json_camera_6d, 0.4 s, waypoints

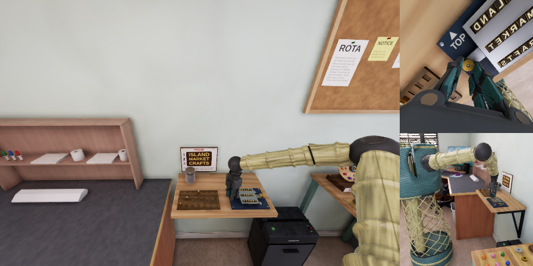R 196 381 821, -1 91 40, 52 35 -78, 23. Base. Camera 728, 0 -91 -41
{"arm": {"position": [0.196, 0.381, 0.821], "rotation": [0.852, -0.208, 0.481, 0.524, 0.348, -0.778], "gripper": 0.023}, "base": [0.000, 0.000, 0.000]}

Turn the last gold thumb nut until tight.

{"arm": {"position": [0.196, 0.378, 0.830], "rotation": [0.961, 0.108, -0.253, -0.275, 0.389, -0.879], "gripper": 0.000}, "base": [0.000, 0.000, 0.000]}
